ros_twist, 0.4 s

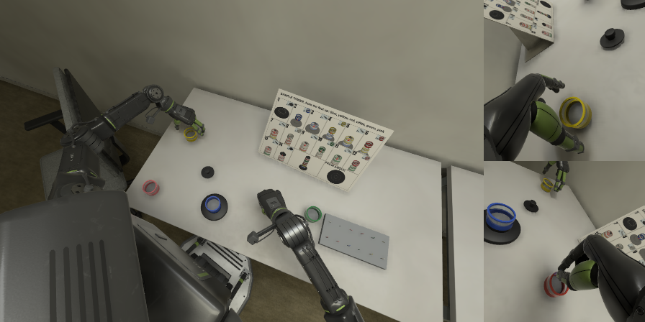R 359 -69 111, 6 9 -99, 56 82 11, 0, tips 15 42 124, 17 53 125, 6 46 63, -10 43 56, -22 41 51. L 468 397 53, 1 -1 -100, -41 91 -1, 96, tips 15 12 123, 24 -106 124, 6 -106 125, -10 -40 66, -21 -39 60. Base. Camera 161 -123 877, 35 26 -90, 59 -81 0

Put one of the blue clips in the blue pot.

right_twist: {linear: {x: -0.101, y: 0.205, z: 0.016}, angular: {x: 0.05, y: -0.04, z: 0.50}}
right_gripper: {position: 0.000}
right_thumb: {thumb_x: 0.000, thumb_y: 0.000, thumb_z: 0.000}
right_index: {index_x: 0.000, index_y: 0.000, index_z: 0.000}
right_middle: {middle_x: 0.000, middle_y: 0.000, middle_z: 0.000}
right_ring: {ring_x: 0.000, ring_y: 0.000, ring_z: 0.000}
right_little: {little_x: 0.000, little_y: 0.000, little_z: 0.000}
left_twist: {linear: {x: -0.001, y: 0.000, z: -0.002}, angular: {x: 0.01, y: -0.01, z: 0.00}}
left_gripper: {position: 0.096}
left_thumb: {thumb_x: 0.000, thumb_y: 0.000, thumb_z: 0.000}
left_index: {index_x: 0.000, index_y: 0.000, index_z: 0.000}
left_middle: {middle_x: 0.000, middle_y: 0.000, middle_z: 0.000}
left_ring: {ring_x: 0.000, ring_y: 0.000, ring_z: 0.000}
left_little: {little_x: 0.000, little_y: 0.000, little_z: 0.000}
cmd_vel: {linear: {x: 0.000, y: 0.000}, angular: {z: 0.000}}
